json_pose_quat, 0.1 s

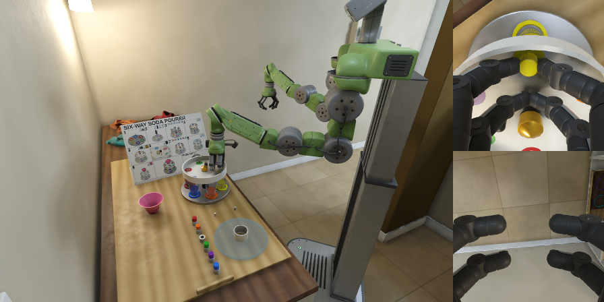R 495 -480 193, 0 0 -100, 75 66 0, 34, tips 19 -25 130, 18 25 130, -18 24 130, -18 -25 130. L 546 252 134, 2 0 -100, -24 97 -1, 11, tips 19 13 145, 18 -14 145, -18 -3 145, -18 6 145. Base. Camera 139 1122 719, 34 -82 -46, -93 -38 -1
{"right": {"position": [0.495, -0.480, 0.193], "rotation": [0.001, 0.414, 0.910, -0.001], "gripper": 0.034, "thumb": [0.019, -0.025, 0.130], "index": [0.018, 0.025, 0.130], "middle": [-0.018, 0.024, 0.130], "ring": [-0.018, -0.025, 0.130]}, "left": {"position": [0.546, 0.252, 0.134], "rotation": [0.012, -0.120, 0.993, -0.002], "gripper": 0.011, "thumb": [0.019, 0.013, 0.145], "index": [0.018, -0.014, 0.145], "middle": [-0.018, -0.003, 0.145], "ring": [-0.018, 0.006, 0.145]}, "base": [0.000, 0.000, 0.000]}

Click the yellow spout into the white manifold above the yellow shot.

{"right": {"thumb": [0.019, -0.026, 0.130], "index": [0.018, 0.026, 0.131], "middle": [-0.018, 0.025, 0.130], "ring": [-0.018, -0.025, 0.131]}, "left": {"position": [0.545, 0.252, 0.134], "rotation": [0.011, -0.120, 0.993, -0.002], "gripper": 0.012, "thumb": [0.019, 0.014, 0.145], "index": [0.018, -0.015, 0.145], "middle": [-0.018, -0.009, 0.145], "ring": [-0.018, 0.011, 0.145]}}
